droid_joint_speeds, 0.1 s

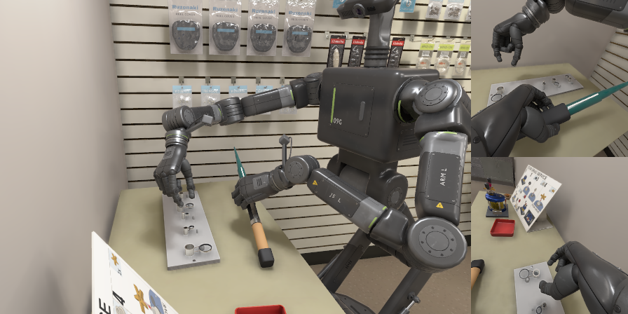R joints 74 26 -71 71 91 -57 3, 572 -29 949, -24 27 -93, 75 66 0, 22, tips 15 21 124, 15 72 125, 6 44 75, -10 40 66, -22 40 60. L joints 34 28 -58 119 34 -55 71, 369 -73 902, -18 -67 -72, -96 26 0, 28, tips 16 -23 124, 21 -65 126, 4 -65 126, -13 -65 121, -28 -61 110. Torso joints 314. Base. Camera 750 646 1285, -40 -86 -31, -91 42 2

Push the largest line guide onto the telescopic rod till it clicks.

[-0.04, -0.05, -0.02, -0.04, -0.04, 0.05, 0.00, 0.78, 0.000, 0.000, 0.000, 0.000, 0.000, 0.000, 0.000, 0.000, 0.000, 0.000, 0.000, 0.000, 0.000, 0.000, 0.000, -0.10, 0.42, 0.32, 0.06, 0.78, 0.69, -0.16, 0.87, 0.000, 0.000, 0.000, 0.000, 0.000, 0.000, 0.000, 0.000, 0.000, 0.000, 0.000, 0.000, 0.000, 0.000, 0.000, 0.000, 0.000, 0.000, 0.00]
